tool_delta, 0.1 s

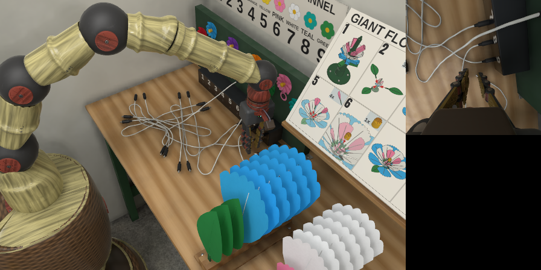R 126 868 823, -3 100 5, 93 1 37, 24. Camera 919, -3 71 71, 100 4 0

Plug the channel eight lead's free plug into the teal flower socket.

R481518502503500456507
